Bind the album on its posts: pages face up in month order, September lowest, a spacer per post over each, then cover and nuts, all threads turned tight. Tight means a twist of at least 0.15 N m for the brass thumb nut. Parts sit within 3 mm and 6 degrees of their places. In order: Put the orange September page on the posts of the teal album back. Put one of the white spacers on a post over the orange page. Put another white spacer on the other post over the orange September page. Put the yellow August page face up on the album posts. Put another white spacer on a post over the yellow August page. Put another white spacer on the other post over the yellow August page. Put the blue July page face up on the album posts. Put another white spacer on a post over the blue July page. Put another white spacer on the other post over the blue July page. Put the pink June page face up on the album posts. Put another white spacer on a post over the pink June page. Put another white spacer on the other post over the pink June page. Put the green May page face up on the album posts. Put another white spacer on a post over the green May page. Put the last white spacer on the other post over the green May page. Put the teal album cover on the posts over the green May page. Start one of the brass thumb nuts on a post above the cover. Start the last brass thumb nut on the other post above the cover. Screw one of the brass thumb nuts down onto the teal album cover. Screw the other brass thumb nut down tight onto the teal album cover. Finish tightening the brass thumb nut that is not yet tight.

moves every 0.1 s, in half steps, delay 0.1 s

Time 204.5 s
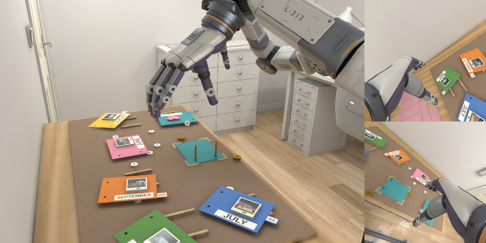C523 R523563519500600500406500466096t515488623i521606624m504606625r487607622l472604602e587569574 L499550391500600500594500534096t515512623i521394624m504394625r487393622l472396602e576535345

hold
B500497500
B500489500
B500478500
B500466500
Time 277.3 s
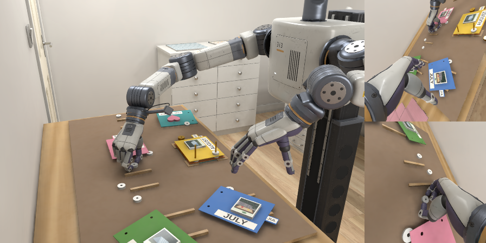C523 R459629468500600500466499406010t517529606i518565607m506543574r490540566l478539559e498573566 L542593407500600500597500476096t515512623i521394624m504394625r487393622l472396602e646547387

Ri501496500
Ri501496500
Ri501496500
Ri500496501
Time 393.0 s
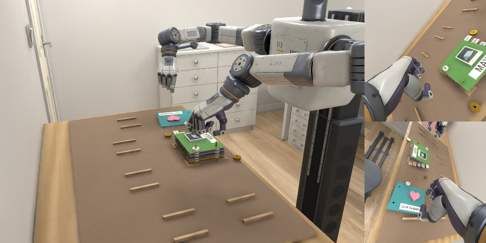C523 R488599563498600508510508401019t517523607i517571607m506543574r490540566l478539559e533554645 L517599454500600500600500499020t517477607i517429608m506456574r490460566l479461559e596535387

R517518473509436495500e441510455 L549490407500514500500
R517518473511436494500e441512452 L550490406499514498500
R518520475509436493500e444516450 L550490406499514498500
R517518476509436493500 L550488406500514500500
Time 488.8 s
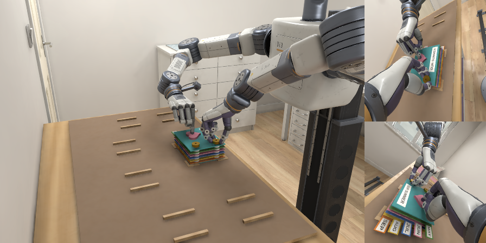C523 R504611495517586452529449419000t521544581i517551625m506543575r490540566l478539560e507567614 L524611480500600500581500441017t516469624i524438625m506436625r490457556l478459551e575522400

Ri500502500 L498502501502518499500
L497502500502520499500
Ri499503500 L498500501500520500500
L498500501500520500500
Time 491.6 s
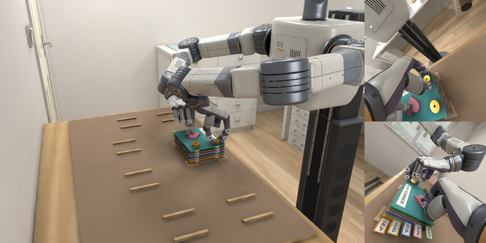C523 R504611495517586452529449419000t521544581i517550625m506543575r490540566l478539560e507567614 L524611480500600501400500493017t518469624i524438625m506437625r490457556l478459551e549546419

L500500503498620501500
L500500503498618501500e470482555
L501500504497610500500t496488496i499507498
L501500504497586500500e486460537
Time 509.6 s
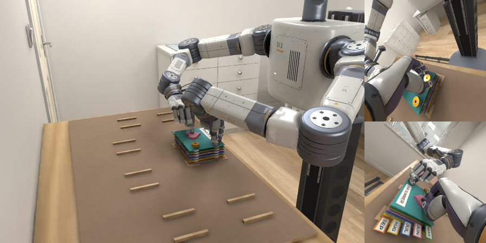C523 R504611495517586452529449419000t521544581i517550625m506543575r490540566l478539560e507567614 L523612479504600508456509411012t526466624i524436625m504443623r490457556l478458551e568572403

L503502500500532503500
L503502500498530501500
L502502499500524500500
L503502498500516500500
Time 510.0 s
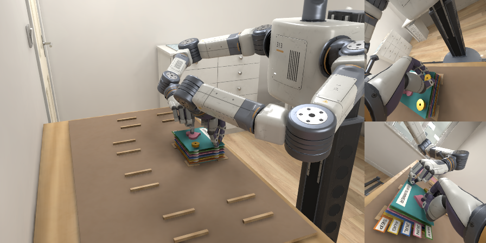C523 R504611495517586452529449419000t521544581i517551625m506543575r490540566l478539560e507567614 L523612480504600507442508419010t529466623i524436625m504446623r490457556l478458551e564572406

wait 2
Lt493476490i498515495m501504497
Lt492483494i498510497m501500499r500501502l501500501
Ri499504500 Lt490497499i499502499m501492501r500501503l501501503
Lt489509501i500496500m501486503r500502508l501502507
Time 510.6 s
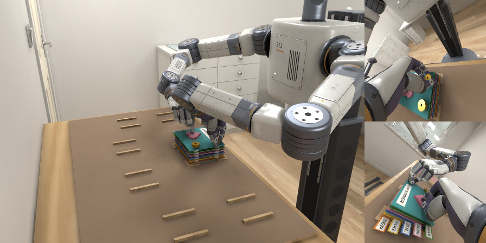C523 R504611495517586452529449419000t521544581i517551625m506543575r490540566l478539560e507567614 L523612480505600506440508421010t530466623i524436625m505445623r490458557l478459552e563572407

Lt488511501i500495500m501486503r500501505l500501504
L502500499500502503500t488511501m501488502
Lt487508501m501494501r500500502l500500502
Lt487505500
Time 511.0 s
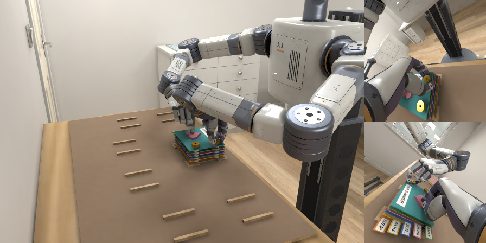C523 R504611495517586452529449419000t521544581i517550625m506543575r490540566l478539560e507567614 L523612479504600506439507421032t520477624i524431625m506429625r490459563l478460557e564572407

Lt487502499m501501500r500500502
L496502501t491499499r500501502l501501502
Lt496492499i500502500m500503499r500501501l501500500
Lt498485497i500505499m499506498r500500498l501500498
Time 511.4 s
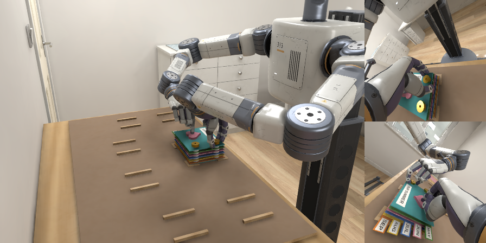C523 R504611495517586452529449419000t521544581i517550625m506543575r490540566l478539560e507567614 L524612479504600506439507421033t518478624i524431625m507429625r490460565l478461559e564572407

Lt498478495i499508498m499509497r500500497
L498496504t498478494i499508498m500507498
L498476504502498499500t497485496i499504499m500503499r500500499e496484498
L497452505502492499500t495497499i500498500m500497500r500500502l500500502e496474495
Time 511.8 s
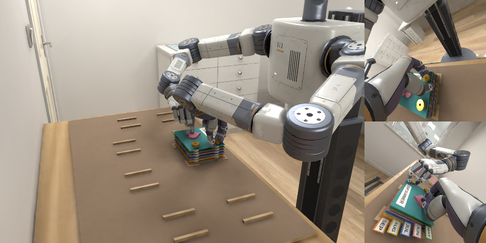C523 R504611495517586452529449419000t521544581i517550625m506543575r490540566l478539560e507567614 L523612479504600506439507421023t521472624i523434624m506434624r490460563l479461557e564571406

Ri499506501 L493444503500476500500t494508501i500494501m500494501e506474488
L493458498499462498500t498515503i501492502m500492502r500500502e518478478
L492476493498448497500r500500502l500500501
Ri499504500 L489490493498438497500i500498500r500500501
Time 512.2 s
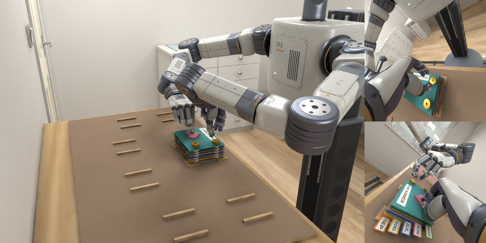C523 R504611495517586452529449419000t521544581i517551625m506543575r490540566l478539560e507567614 L522601479504600506461507408035t515478625i524428626m506428625r490460565l479461559e567566402

L489500496498434497500t500501500
L489504496498432497500
Ri499504500 L489504496496434498500
L489504496496432498500e535484477
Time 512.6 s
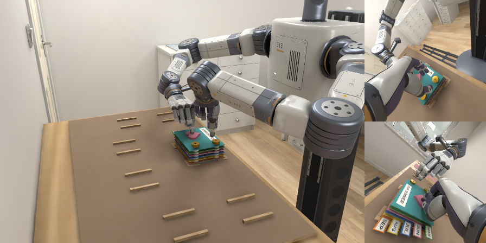C523 R504611495517586452529449419000t521544581i517551625m506543575r490540566l478539560e507567614 L520602478503600505503505400036t515478625i523428625m506427625r490460566l478461559e575566396

L489502496499434498500e532480479
L489502496499434498500
L489504496498432497500
L489504496498432497500
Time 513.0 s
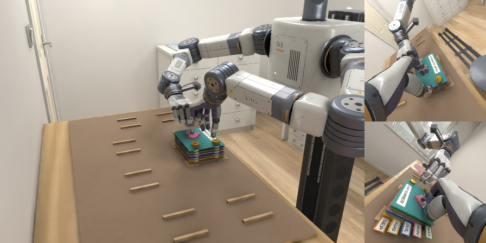C523 R504611495517586452529449419000t521544581i517551625m506543575r490540566l478539560e507567614 L517602477503600504555502416036t515478625i523427625m506427625r490460566l478461559e581562392

L489502496499432498500
L489502496497432500500
L489504496497432500500
L488504497499432498500
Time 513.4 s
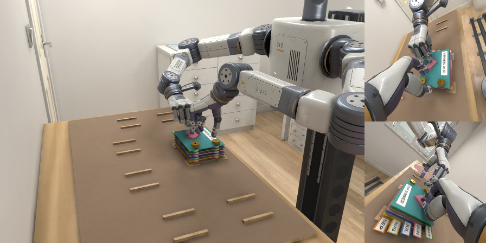C523 R504611495517586452529449419000t521544581i517550625m506543575r490540566l478539560e507567614 L515603476502600503585500447036t515478625i523427625m506427625r490460566l478461559e580561393

Ri499503500 L486504496498432497500
L486504496498432497500e454502526
L489504496497432500500e449500533
L490502497497432500500e446506538
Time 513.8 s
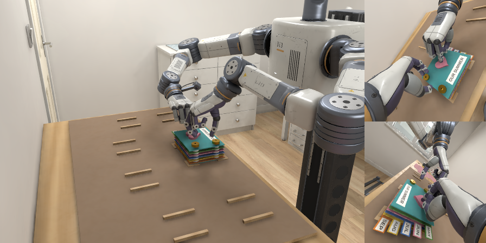C523 R504611495517586452529449419000t521544581i517550625m506543575r490540566l478539560e507567614 L513604475501600503600499500036t515478625i523427625m506427625r490460566l478461559e572563398

L489502496499432498500e446504541
L488504497499432498500
L488504497497432500500e443494548
L490504497499434498500e447468545
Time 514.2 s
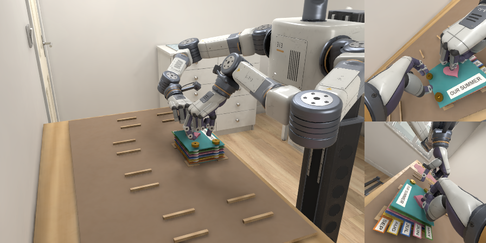C523 R504611495517586452529449419000t521544581i517550625m506543575r490540566l478539560e507567614 L511604475500600503591499541036t515478625i523427625m506427625r490460566l478461559e560563407

Ri499504500 L489504496499434498500e448444547
L489504496499434498500e452436546
L488506497497434500500e455438549
Re500500500 L489508496497440500500e465446546
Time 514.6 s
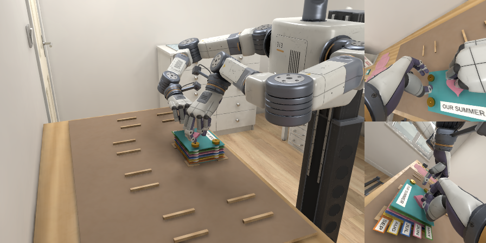C523 R504611495517586452529449419000t521544581i517550625m506543575r490540566l478539560e507567614 L508605474500600501557499582036t515478625i523427625m506427625r490460566l478461559e550551416

L492514496499454498500e474462538
L495522497500468500500e484476525
L497528500500484500500e490482516
L497528500e493478513
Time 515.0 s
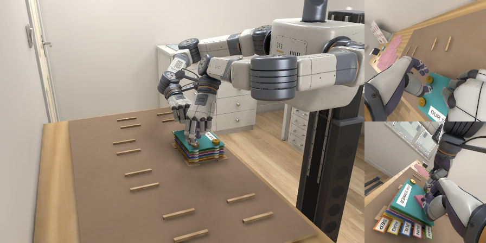C523 R504611495517586452529449419000t521544581i517550625m506543575r490540566l478539560e507567614 L507608473499600500535500594036t515478625i523427625m506427625r490460566l478461559e546545423

L500520500e496486508
hold
L500502500
hold
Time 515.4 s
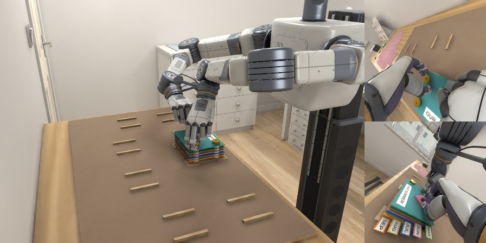C523 R504611495517586452529449419000t521544581i517550625m506543575r490540566l478539560e507567614 L507611473500600500534500594035t515478624i523427625m506427625r490460566l478461559e546543423

Lt500501500
hold
Ri500503500
Lt500502500i501501500
Lt500495500i500506500m500506500
L498502501t500489500i500512500m500512500e498494504
Lt500496500i500504500m500503500e498488504
L498502501t500493499i499504499m500503499r500500499l500500499e498484507
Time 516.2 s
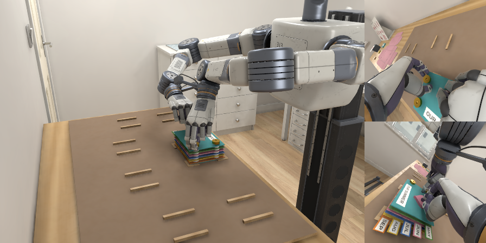C523 R504611495517586452529449419000t521544581i517550625m506543575r490540566l478539560e507567614 L507611474500600500534500594022t515472625i524435626m506435626r490460566l478461559e546542424

L498502501t501488497i499505499m500505498r500500497l501500497e500482503
Lt501485496i499507498m500508498e500486503
Ri499504500 Lr500500497l501499497
Li499506498r500500497l501500498
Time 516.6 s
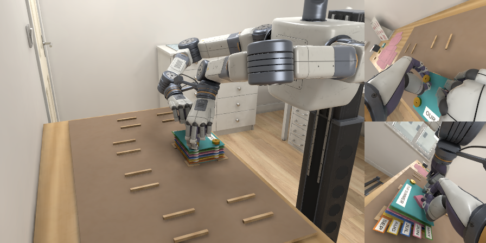C523 R504611495517586452529449419000t521544581i517550625m506543575r490540566l478539560e507567614 L507611474500600500534500594017t515468624i523437625m506436625r490460563l479461557e546539425

L500500500500504500500l500500498
L500500500500526500500r500500497l500500498
L499500498500554500500m500507497l500500498
Ri499503500 L499500498501582502500r500499497l500499498
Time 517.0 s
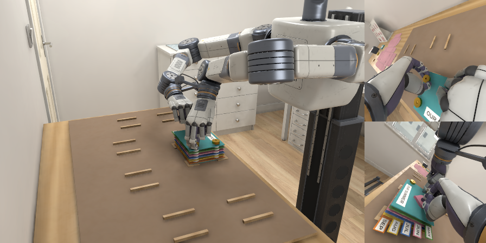C523 R504611495517586452529449419000t521544581i517551625m506543575r490540566l478539560e507567614 L507611474500600500546500589017t516468624i523437625m506436625r490460560l479460554e548538422

Ri499503500 L500502500501602502500
L500502500500612500500t499490497i500504499m500505498r500499498l500499498
L500500500500616500500t499491498m500504499r500499498e578492422
L500502500501614502500t499490497m500505498l500499499
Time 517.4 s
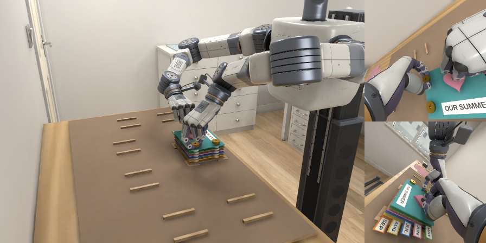C523 R504611495517586452529449419000t521544581i517550625m506543575r490540566l478539560e507567614 L507611474500600501594499535017t516468624i523437625m506436625r490459557l478459552e561536406

L500502500501610502500t499487496i499505499m500506498r499499499e572486445
L499502498501592502500r499498499
L499502498501574502500
L500502500500562500500e511468501
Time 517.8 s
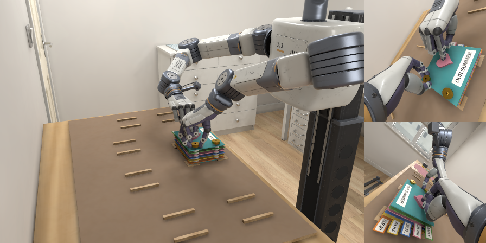C523 R504611495517586452529449419000t521544581i517550625m506543575r490540566l478539560e507567614 L508611474500600501593500463016t516468624i523437625m506436625r490458556l478458551e572532398

Ri499504500 L500502500500560500500
L497502500500556500500t499491497i500504499m500506498e500490503
L497502500501552502500t499492498i500503499m500505498e504540486
L498500501501554502500e507576477
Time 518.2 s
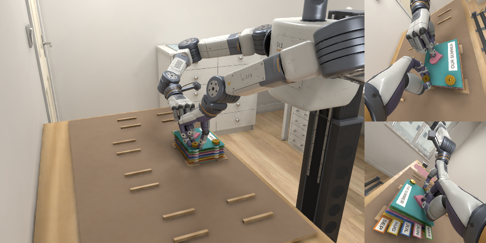C523 R504611495517586452529449419000t521544581i517551625m506543575r490540566l478539560e507567614 L507611474500600500570500429017t516469624i523438625m506436625r490457556l478458551e573531398

L500500500500554500500t499489497
L497502500500562500500t499487496i499504499m500505498
L498502501498576501500t499491498i500502500m500504499
L498502501498588501500t499490497i499503499m500505498
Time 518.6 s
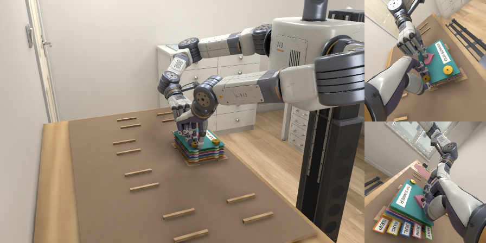C523 R504611495517586452529449419000t521544581i517550625m506543575r490540566l478539560e507567614 L507611473500600501535501406017t516469624i523438625m506436625r490457556l478458551e571545397

L497502500500600500500t499489497i499504499e443540541
L498502501500610500500t499487496m500506498
L498502501500618500500i500505499e421514571
L498502501498620501500
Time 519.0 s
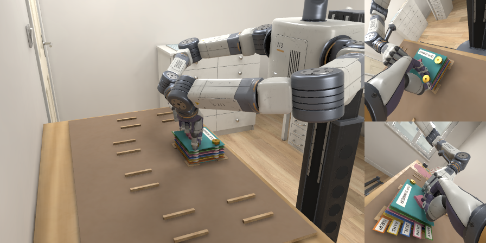C523 R504611495517586452529449419000t521544581i517550625m506543575r490540566l478539560e507567614 L507611473499600501453501412016t516469624i523438625m506436625r490457556l478458551e558551408

L497502502498620501500e428496586
L500502503497618500500
L500502503497618500500e447488578
L500502503497618502500
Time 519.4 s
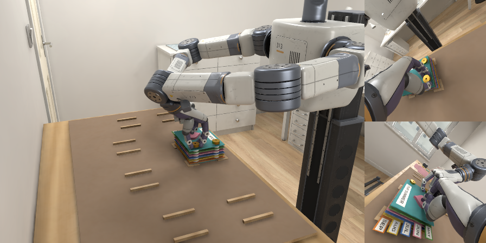C523 R504611495517586452529449419000t521544581i517550625m506543575r490540566l478539560e507567614 L507611473500600502406500467016t517469624i524438625m506437625r490457556l478458551e545550424

L500502503497616502500e468476559
L500500503497608502500e476456550
L500500500496586501500
L500500500497562500500t496487496
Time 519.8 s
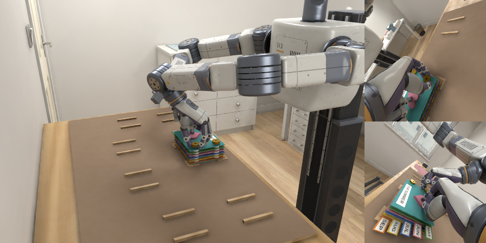C523 R504611495517586452529449419000t521544581i517550625m506543575r490540566l478539560e507567614 L507611474500600502410499543016t517469624i524438625m507437625r490457556l478458551e541544433

L500500500498534501500
hold
hold
hold
